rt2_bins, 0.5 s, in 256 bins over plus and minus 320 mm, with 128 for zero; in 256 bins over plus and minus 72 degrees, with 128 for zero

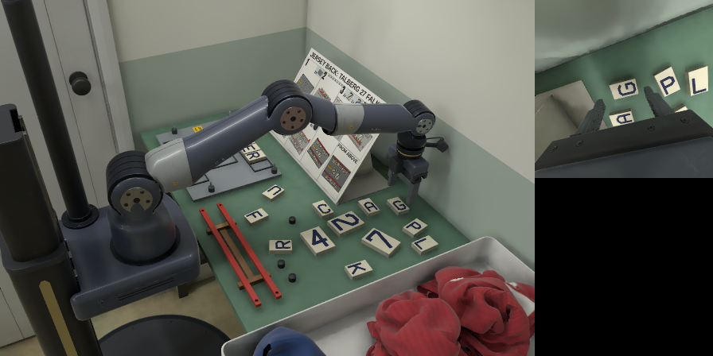R 718 -125 62, 0 1 -100, -5 -100 -1, 72. Base. Camera -82 -910 925, 36 70 -61, 89 -46 0

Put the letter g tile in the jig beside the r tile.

0 128 128 122 128 128 127 88 128 128 128
